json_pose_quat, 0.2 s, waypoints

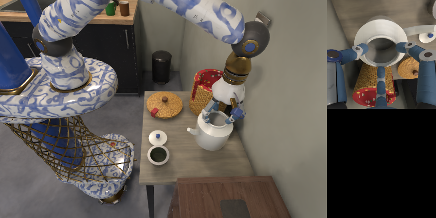R 612 -206 187, 0 0 -100, -82 57 0, 58, tips 0 -36 145, 34 19 146, -32 18 146. Base. Camera 412 -557 591, 4 68 -73, 100 -2 4
{"arm": {"position": [0.612, -0.206, 0.187], "rotation": [0.002, -0.464, 0.886, 0.000], "gripper": 0.058, "thumb": [0.000, -0.036, 0.145], "index": [0.034, 0.019, 0.146], "middle": [-0.032, 0.018, 0.146]}, "base": [0.000, 0.000, 0.000]}

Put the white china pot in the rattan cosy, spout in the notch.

{"arm": {"position": [0.612, -0.186, 0.237], "rotation": [0.001, -0.465, 0.885, -0.001], "gripper": 0.044, "thumb": [0.000, -0.015, 0.138], "index": [0.005, 0.003, 0.133], "middle": [-0.004, 0.002, 0.133]}}
